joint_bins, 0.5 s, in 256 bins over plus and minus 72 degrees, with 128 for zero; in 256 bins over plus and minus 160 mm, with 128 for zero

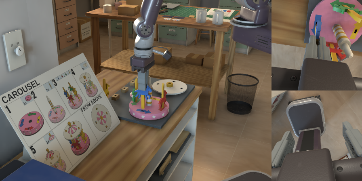R joints -6 14 32 125 0 9 6, 311 -160 988, 0 0 -100, 0 -100 0, 94. L joints 72 40 31 89 1 19 -37, 181 560 906, 1 0 -100, 58 -81 0, 5. Torso joints 812. Base. Camera -825 1118 1422, 80 -42 -42, -47 -88 -1

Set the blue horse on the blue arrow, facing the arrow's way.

128 128 128 128 128 128 128 255 128 131 128 126 128 127 128 1 128 128 128 128
